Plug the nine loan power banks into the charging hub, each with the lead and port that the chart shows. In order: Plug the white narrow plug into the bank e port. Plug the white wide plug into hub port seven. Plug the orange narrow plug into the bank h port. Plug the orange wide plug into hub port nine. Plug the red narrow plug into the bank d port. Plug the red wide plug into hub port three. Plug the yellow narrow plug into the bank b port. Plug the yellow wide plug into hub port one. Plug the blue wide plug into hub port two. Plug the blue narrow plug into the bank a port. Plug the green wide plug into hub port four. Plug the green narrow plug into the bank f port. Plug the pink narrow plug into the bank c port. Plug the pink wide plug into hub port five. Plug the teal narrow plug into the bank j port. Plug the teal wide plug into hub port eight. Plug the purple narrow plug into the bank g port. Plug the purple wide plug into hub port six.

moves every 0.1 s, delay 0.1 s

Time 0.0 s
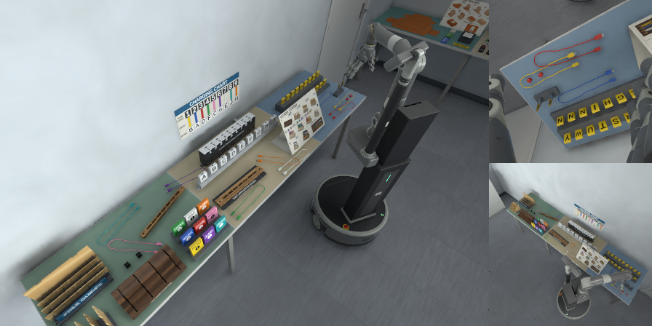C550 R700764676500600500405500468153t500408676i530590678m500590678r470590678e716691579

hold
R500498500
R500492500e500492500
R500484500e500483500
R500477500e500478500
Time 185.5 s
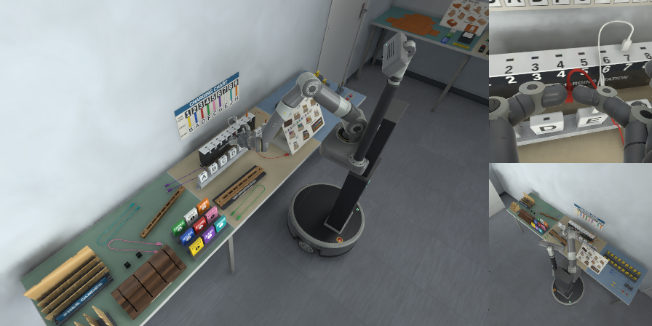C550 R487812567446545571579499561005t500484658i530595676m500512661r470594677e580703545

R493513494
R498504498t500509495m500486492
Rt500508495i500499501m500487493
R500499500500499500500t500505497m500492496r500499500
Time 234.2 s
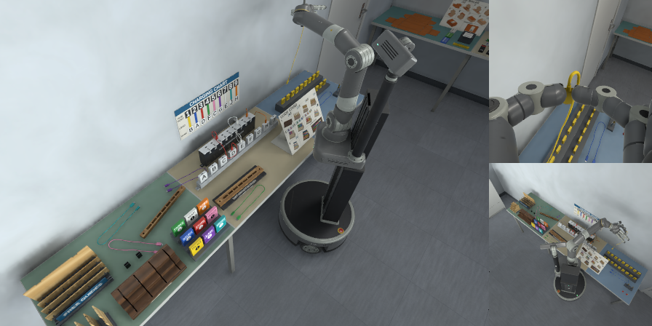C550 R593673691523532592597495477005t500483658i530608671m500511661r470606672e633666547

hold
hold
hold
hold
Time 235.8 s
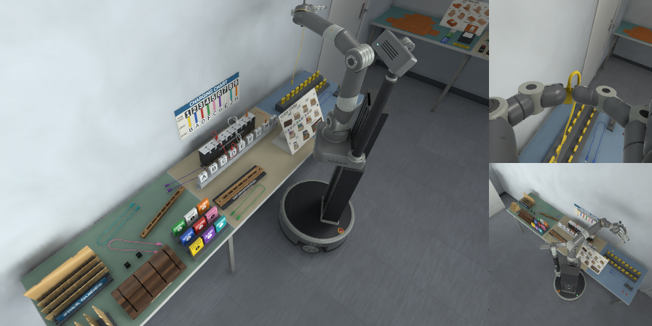C550 R593673691523532592597495477005t500483658i530608671m500511661r470606672e633666547

hold
hold
hold
hold
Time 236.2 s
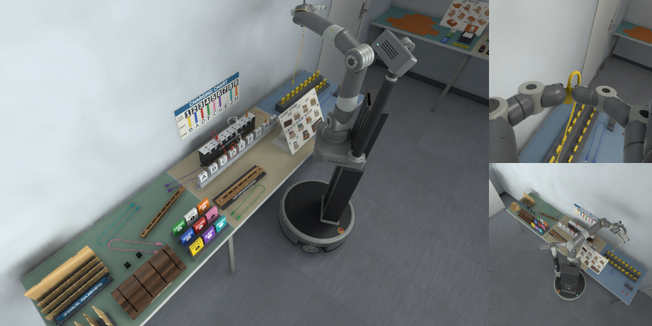C550 R593673691523532592597495477005t500483658i530608671m500511661r470606672e633666547

hold
R488499492500498499500
R474498483500496499500
R461497474500496498500
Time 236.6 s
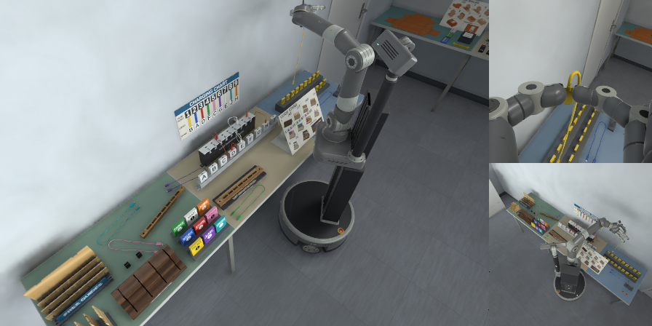C550 R589673689522531592598494479005t500483658i530608671m500511661r470606672e633666547

R454496470500497497500
R449496469499500496500m500492495
R447497468498502497500t500506496m500491494
R447496468498503498500t500507495m500489493
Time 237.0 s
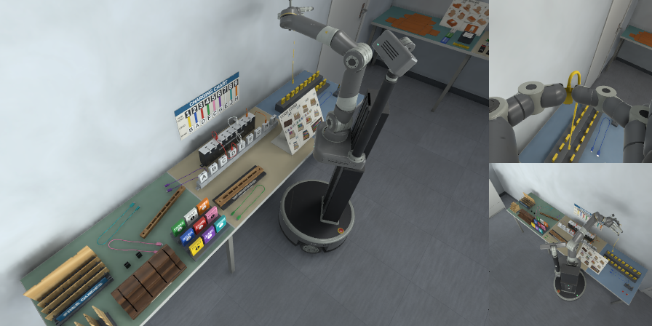C550 R569672676521531593598490482005t500483658i530608671m500511661r470606672e631666549

R448496467498503499500t500508495m500488493
R449497464499503500500t500509495m500486492
R452499461500502501500t500510494m500485491
R457500456502499503500
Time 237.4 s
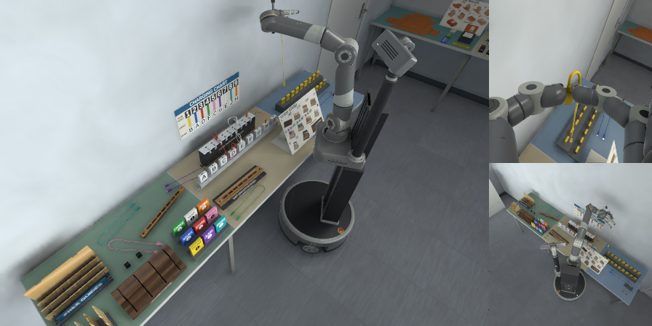C550 R546670660524533591597489478005t500483658i530608671m500511661r470606672e622667564

R462501451503497505500
R470502446505496506500
R475505444506495507500
R481507442507494508500
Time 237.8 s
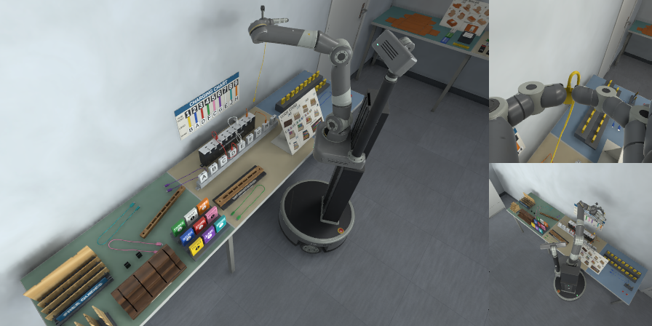C550 R531671638517530594598498483005t500483658i530608671m500511661r470606672e616669565

R487508440508494508500
R491509439507494508500
R493510439507493508500
R496512440506491506500
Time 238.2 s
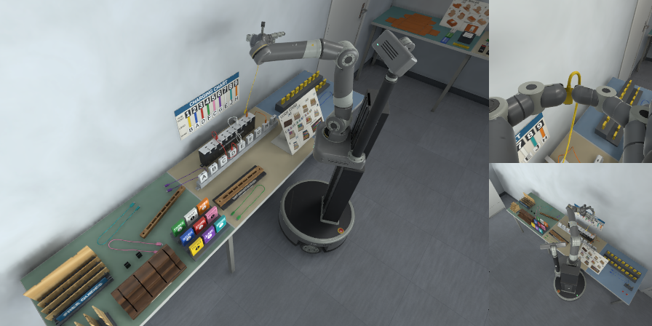C550 R525674612504520598599512493005t500483658i530608671m500511661r470606672e619667557

R498515441506490504500
R502521443506490500500
R505527445505489495500
R510532449504488491500
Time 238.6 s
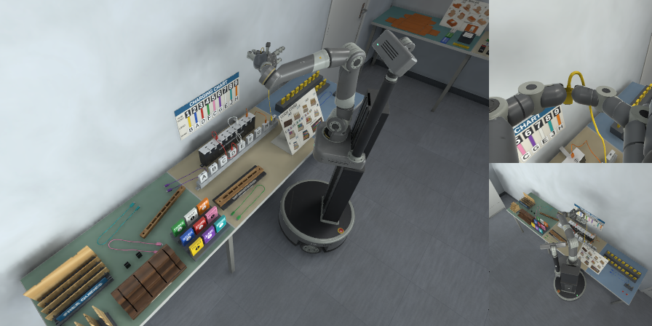C550 R524682586488509599598515510005t500483658i530608671m500511661r470606672e624666550

R515536453503488490500
R518540457501488490500e524500484
R519543461498488490500e527501483
R521545466496489490500e527502485
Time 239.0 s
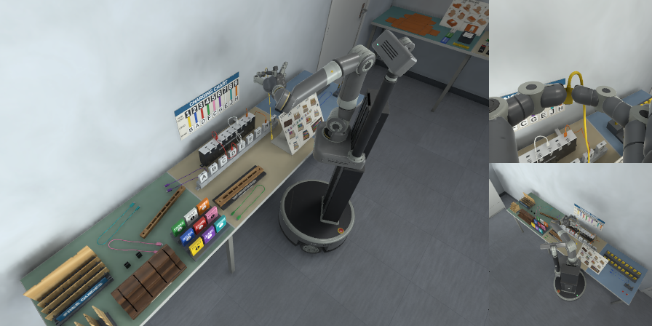C550 R530699565471508595596500530005t500483658i530608671m500511661r470606672e633666544

R521548468495489491500
R519550472494488491500
R515552474493488490500
R511554478493489489500
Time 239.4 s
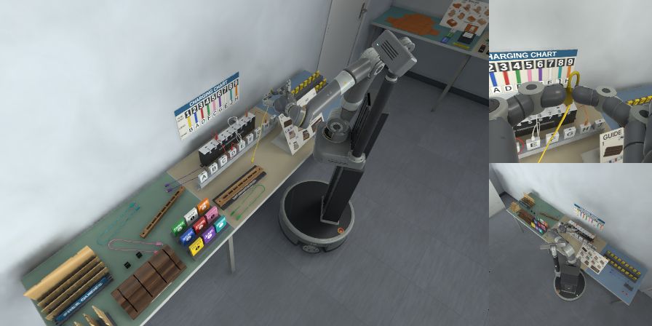C550 R538721551456519588588490547005t500483658i530608671m500511661r470606672e644667539

R505557483492491488500
R499558488489494487500
R493558492486496487500
R487558495487498488500
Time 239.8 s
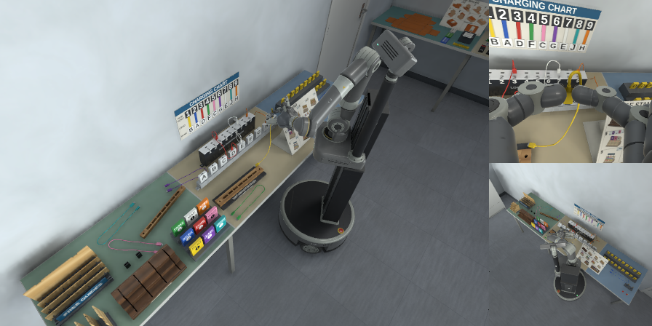C550 R540746544451538578579482558005t500483658i530608671m500511661r470606672e640666542

R483555496489499488500
R477551495491500490500e437508516
R475546495494500492500e435514512
R469542494e435520508
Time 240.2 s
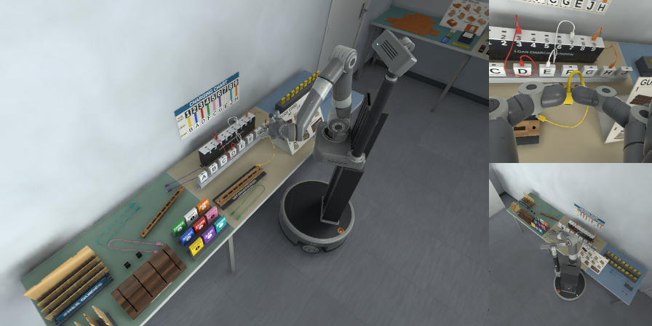C550 R532770542458556571576479561005t500483658i530608671m500511661r470606672e616668549

R463539493498500499500e437525505
R457535492499499502500e441529501
R451531490500499506500e445532497
R446526489501498509500e452534493
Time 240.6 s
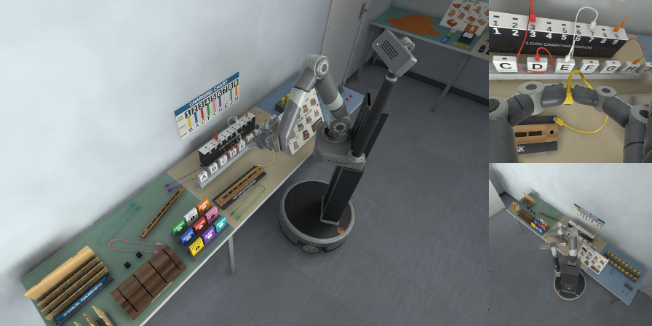C550 R515787539459558571576478562005t500483658i530608671m500512661r470606672e587679551

R443521488501497511500e459534491
R442516487502496512500e464533489
R442513487502496513500e468533487
R445516500498502508500e471532497
